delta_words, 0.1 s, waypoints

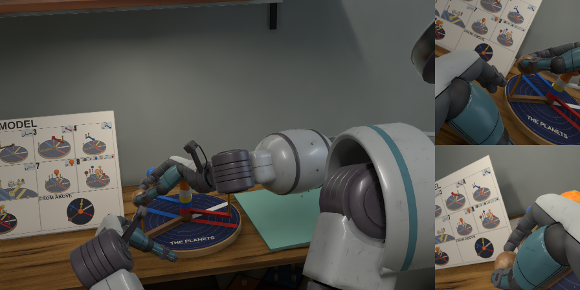R -183 608 1107, -83 55 -6, -8 0 100, 17, tips 26 32 154, 24 84 155, 9 56 78. L -162 653 977, 52 61 60, 72 6 -69, 119, tips 21 14 152, 30 -130 154, 6 -130 155. Base. Camera 757, -1 40 92, 100 2 0

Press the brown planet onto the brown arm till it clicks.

R left 2 down 8 tipnear 1 tipright 1 close 15t498514497i501486497m500500501 L left 1 down 2 away 1 tipaway 0t500500500i500500500m500500500 B500500500
